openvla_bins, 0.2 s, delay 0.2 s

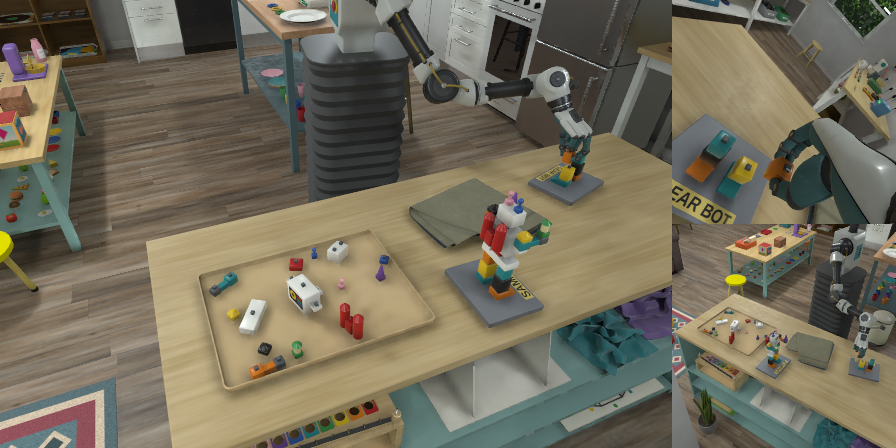R 692 -206 1383, 0 80 60, 63 46 -62, 20, tips 15 29 124, 23 64 125, 7 64 125, -10 42 56, -22 42 51. Base. Camera 833, -1 -79 -62

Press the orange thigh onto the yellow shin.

129 134 133 128 127 128 13 128 128 128 128 128 128 128 128 128 128 128 128 128 128 128 128 128 128
